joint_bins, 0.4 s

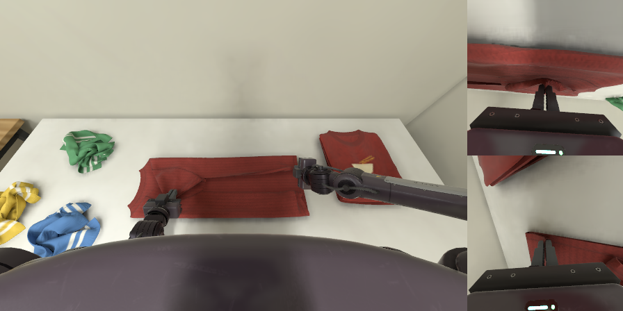R joints 56 70 -104 114 -7 -43 10, 463 -269 828, 61 0 -79, -79 0 -61, 4. L joints -51 -1 3 125 -4 -23 1, 354 234 834, 78 -1 -62, 0 100 0, 4. Torso joints 786. Base. Head 0 58. Camera 121 -1 1483, 53 0 -85, 0 -100 0

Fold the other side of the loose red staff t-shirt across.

127 128 127 129 130 128 127 0 123 128 128 130 128 133 128 14 128 128 128 128 128 128
